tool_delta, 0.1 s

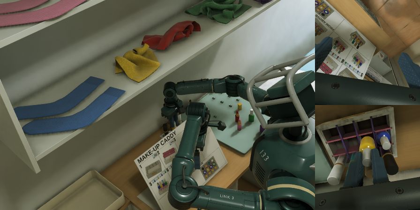R -61 1245 1460, 0 100 0, -69 0 -72, 14. L 40 1032 1019, 0 100 0, -23 0 -97, 110. Base. Camera 1362, -7 61 79, 99 12 0

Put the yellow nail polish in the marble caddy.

R500500505500500500486 L500500500 B500500500
